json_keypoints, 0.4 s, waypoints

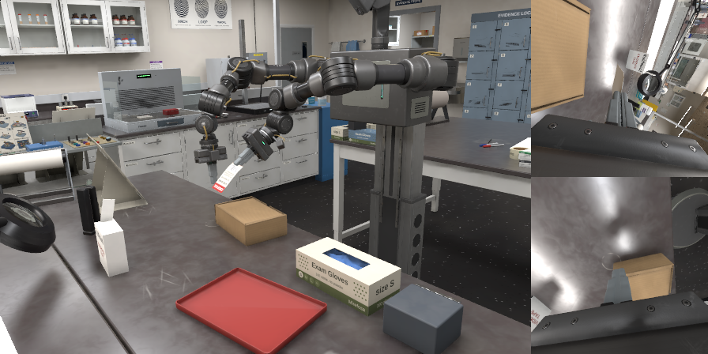R 646 -284 147, 2 14 -99, -99 15 0, 0. L 640 -130 237, 81 -12 -58, 57 -9 82, 0. Base. Camera 1432 990 582, -60 -75 -28, -77 64 -4
{"right": {"points": [643.4, -301.2, 265.3, 656.1, -285.8, 146.6, 636.3, -282.7, 146.5]}, "left": {"points": [542.7, -115.7, 306.4, 645.4, -131.4, 245.5, 633.9, -129.6, 229.0]}, "base": [0.0, 0.0, 0.000]}

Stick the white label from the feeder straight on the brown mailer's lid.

{"right": {"points": [643.2, -299.8, 266.1, 656.0, -284.6, 147.4, 636.0, -281.4, 147.3]}, "left": {"points": [542.6, -113.4, 306.9, 645.4, -129.6, 246.3, 634.0, -127.8, 229.9]}, "base": [0.1, 0.0, 0.000]}
